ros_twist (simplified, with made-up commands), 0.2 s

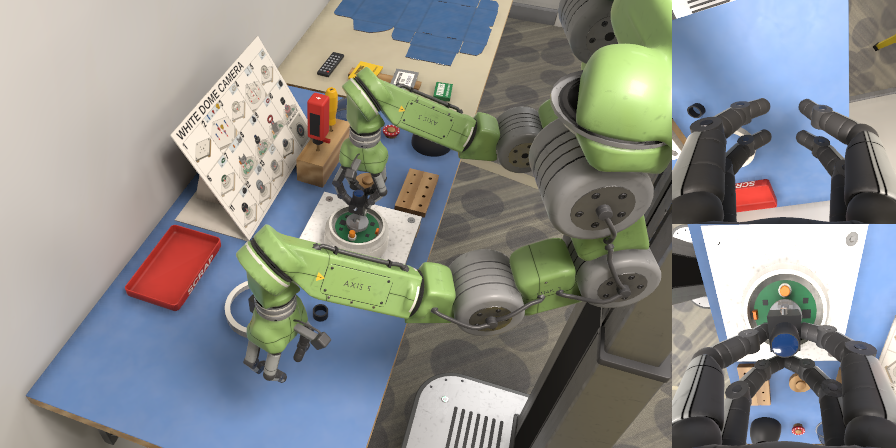R 428 -98 158, -1 0 -100, 100 0 -1, 23, tips 18 -18 146, 18 21 146, -18 5 146, -18 -4 146. L 434 326 169, 0 0 -100, 26 97 0, 27, tips 19 22 147, 18 -22 146, -18 -21 146, -18 22 147. Base. Camera 195 798 1042, 21 -66 -72, -95 -32 2

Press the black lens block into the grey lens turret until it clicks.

right_twist: {linear: {x: 0.002, y: -0.010, z: -0.023}, angular: {x: 0.00, y: -0.02, z: -0.05}}
right_gripper: {position: 0.008}
right_thumb: {thumb_x: 0.000, thumb_y: 0.000, thumb_z: 0.000}
right_index: {index_x: 0.000, index_y: 0.000, index_z: 0.000}
right_middle: {middle_x: 0.000, middle_y: 0.000, middle_z: 0.000}
right_ring: {ring_x: 0.000, ring_y: 0.000, ring_z: 0.000}
left_twist: {linear: {x: 0.000, y: 0.000, z: 0.000}, angular: {x: 0.00, y: 0.00, z: 0.00}}
left_gripper: {position: 0.027}
left_thumb: {thumb_x: 0.000, thumb_y: 0.000, thumb_z: 0.000}
left_index: {index_x: 0.000, index_y: 0.000, index_z: 0.000}
left_middle: {middle_x: 0.000, middle_y: 0.000, middle_z: 0.000}
left_ring: {ring_x: 0.000, ring_y: 0.000, ring_z: 0.000}
cmd_vel: {linear: {x: 0.000, y: 0.000}, angular: {z: 0.00}}
